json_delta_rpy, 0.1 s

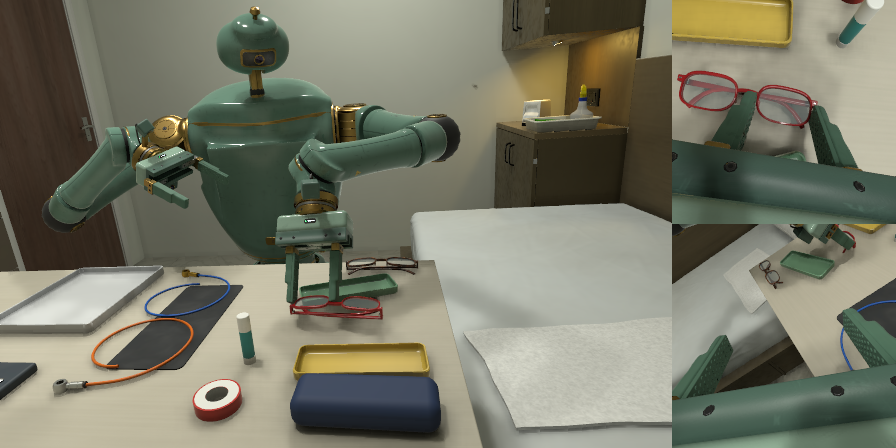R 456 -80 164, 34 83 -44, 88 -44 -16, 110. L 715 139 44, 59 -8 -80, -23 -97 -7, 53. Camera 1278 195 318, -96 -2 -29, 0 100 -8

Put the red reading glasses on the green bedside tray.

{"left": {"position": {"x": -10.6, "y": 2.3, "z": 11.7}, "rotation": {"roll": 0.0, "pitch": 0.0, "yaw": 3.7}, "grip": 0.46}}
